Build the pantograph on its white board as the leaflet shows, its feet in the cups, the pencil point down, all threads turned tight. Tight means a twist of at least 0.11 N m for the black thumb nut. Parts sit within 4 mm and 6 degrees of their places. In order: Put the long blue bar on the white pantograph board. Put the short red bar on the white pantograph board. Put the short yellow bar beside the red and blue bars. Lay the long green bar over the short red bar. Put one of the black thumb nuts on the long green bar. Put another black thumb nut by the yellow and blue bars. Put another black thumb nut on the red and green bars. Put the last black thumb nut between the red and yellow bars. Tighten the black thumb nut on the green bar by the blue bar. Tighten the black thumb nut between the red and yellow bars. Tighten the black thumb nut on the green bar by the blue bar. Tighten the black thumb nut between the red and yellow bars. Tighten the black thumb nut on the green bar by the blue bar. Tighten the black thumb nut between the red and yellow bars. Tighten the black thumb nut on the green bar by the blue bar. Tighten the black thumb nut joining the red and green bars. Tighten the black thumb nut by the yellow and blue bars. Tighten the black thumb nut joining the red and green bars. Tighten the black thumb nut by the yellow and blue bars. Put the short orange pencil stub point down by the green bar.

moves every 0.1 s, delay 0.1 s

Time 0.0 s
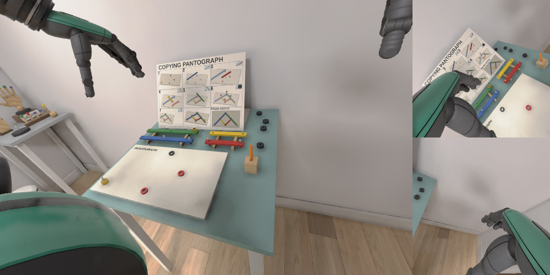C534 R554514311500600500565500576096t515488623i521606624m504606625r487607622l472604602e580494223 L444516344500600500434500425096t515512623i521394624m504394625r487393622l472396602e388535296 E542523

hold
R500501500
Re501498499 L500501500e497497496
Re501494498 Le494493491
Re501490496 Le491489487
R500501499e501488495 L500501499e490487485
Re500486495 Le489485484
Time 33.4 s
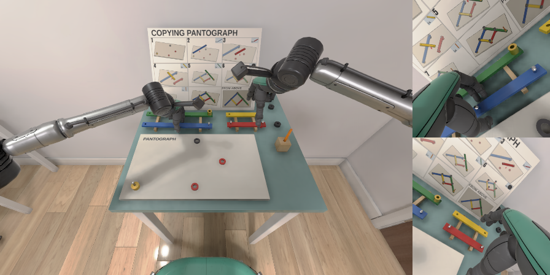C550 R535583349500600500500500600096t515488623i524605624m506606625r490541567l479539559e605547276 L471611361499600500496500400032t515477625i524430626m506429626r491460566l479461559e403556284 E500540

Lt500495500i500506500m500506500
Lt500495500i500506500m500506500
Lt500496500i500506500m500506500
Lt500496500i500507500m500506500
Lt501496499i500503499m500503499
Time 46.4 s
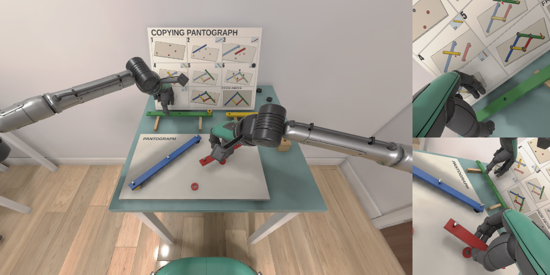C550 R508603321502600500441501581015t515531624i524562625m506561625r490540563l480536560e603556274 L460603376500600500497500400050t514486625i523420626m506421626r490460566l479461559e404547287 E500540

R485511478500490501500
R493509490
hold
R500500500
hold
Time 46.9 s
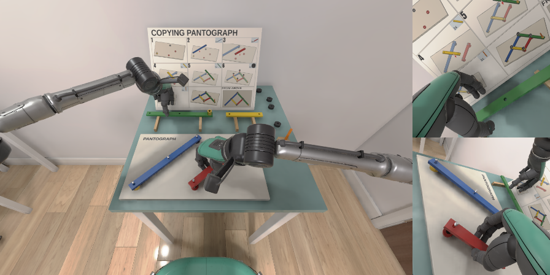C550 R500607311501600500429500571015t515531624i524562625m506561625r490540563l480536560e601558275 L460604377500600500497500400050t514486625i523420626m506421626r490460566l479461559e404547287 E500540

R500500500500499500500
R500502501500497500500
R500505502500496499500
R501505501500497499500
hold
R500501500
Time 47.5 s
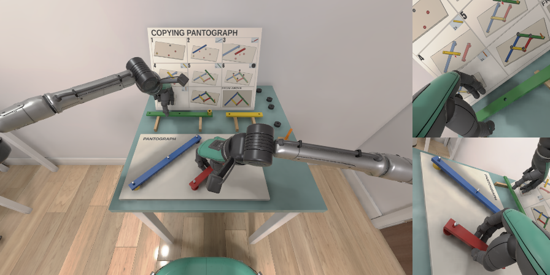C550 R500608311502600500426501567015t515532624i524562625m506561625r490540563l480536560e601558275 L460604377500600500497500400050t514486625i523420626m506421626r490460566l479461559e404547287 E500540

R499501501
R498501500
R499500498
R501500498
R502500499
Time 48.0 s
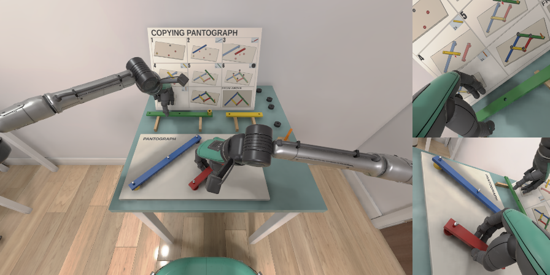C550 R500609311502600500426501567015t516531624i524562625m506561625r490540563l480536560e600559275 L460604377500600500497500400050t514486625i523420626m506421626r490460566l479461559e404547287 E500540

R501500500
R500501500
hold
R500502500
hold
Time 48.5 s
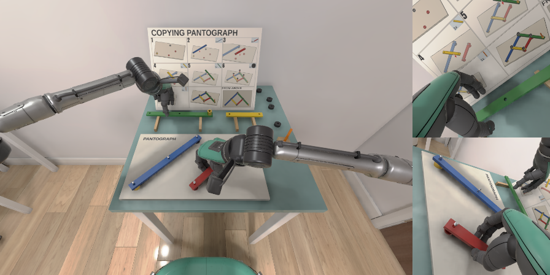C550 R500609311502600500426501567015t516531624i524562625m506561625r490540563l480536560e601559274 L460604377500600500497500400050t514486625i523420626m506421626r490460566l479461559e404547287 E500540

hold
Rt501516495i499493498m499491496l500499501
Rt500505499i500498500m500497499
Rt500499500i500501500m500501500l500501500
Rt500499500i500501500l500501499
R500499500t500499500i500502500m500502500
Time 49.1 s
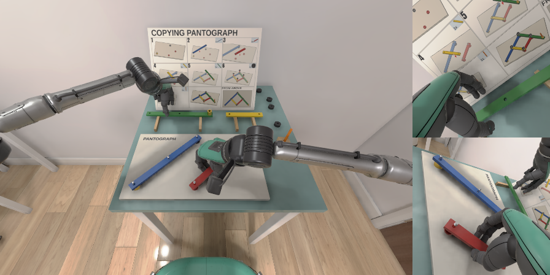C550 R500609311502600500426501567017t515530624i524562625m506561625r490540563l480535560e601559275 L460603377500600500497500400050t514486625i523420626m506421626r490460566l479461559e404547287 E500540

R500496500t500498500i500503500m500502500l501500500
R500488500t500495500i500506500m500508500r500500501
R501481501500501500500t500489500i500511500m500512500r500500502l500502500
R506476511500504500500t500487500i500513500m500515500
R512477523500508500500i500510500r500500502
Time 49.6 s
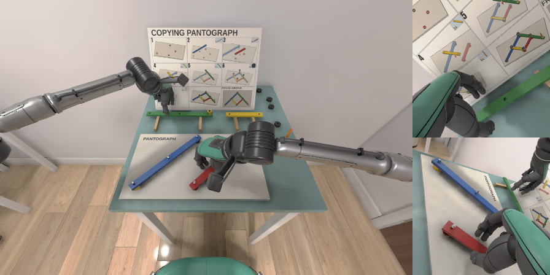C550 R500606311502600500426501568030t515524624i524569625m506569625r490541564l480536560e601558275 L460603377500600500497500400050t514486625i523420626m506421626r490460566l479461559e404547287 E500540

R521485539500514500500l500501500
R528494550500519500500l500501500e503492501
R532499556500521500500l500501500e501493502
R532500556500521500500e498495504
R531500556500521500500
